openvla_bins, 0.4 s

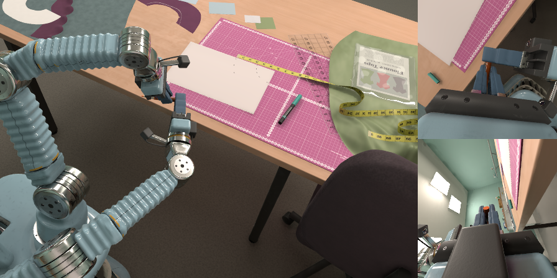R -82 -112 1031, -1 -87 49, -20 48 85, 11. L -118 -117 1012, 21 38 90, -1 92 -39, 10. Camera 1608, 7 -58 -81

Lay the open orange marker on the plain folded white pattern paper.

128 128 128 129 129 128 104 128 128 128 128 128 128 0
